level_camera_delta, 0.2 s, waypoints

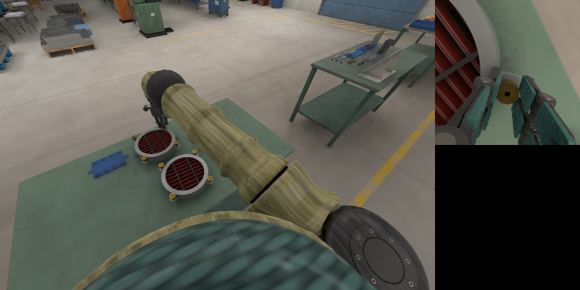R -356 707 792, 1 100 -1, 23 1 97, 24. Base. Camera 777, 0 76 65, 100 0 0

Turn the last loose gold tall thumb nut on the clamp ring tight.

R500499500500501500511 B500500500
